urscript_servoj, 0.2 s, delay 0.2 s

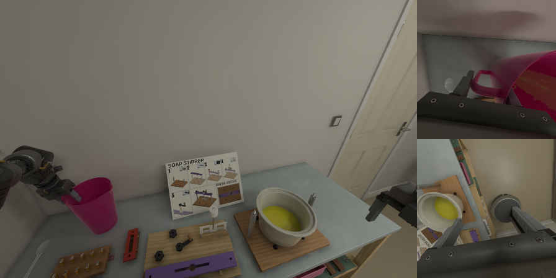R joints 143 50 -134 121 -74 27 -140, 431 -379 387, 0 0 -100, -92 -39 0, 110. L joints 91 59 -125 33 -57 35 92, 515 744 178, 23 -5 -97, 28 -95 11, 55. Torso joints 879. Base. Head 11 27. Camera 140 18 755, 87 17 -45, 19 -98 0
servoj([2.4886, 0.8704, -2.3374, 2.1119, -1.2845, 0.4642, -2.4503]) # right
rq_move(0) # right
servoj([1.5919, 1.0380, -2.1820, 0.5741, -0.9917, 0.6150, 1.6120]) # left
rq_move(126) # left
set_torso([0.879])
set_base([0.000, 0.000, 0.0000])
set_head([0.1933, 0.4706])

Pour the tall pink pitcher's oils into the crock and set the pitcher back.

servoj([2.4874, 0.8695, -2.3376, 2.1102, -1.2841, 0.4642, -2.4512]) # right
servoj([1.5930, 1.0502, -2.1674, 0.5889, -0.9893, 0.6081, 1.6120]) # left
rq_move(59) # left
set_base([0.000, 0.000, -0.0001])
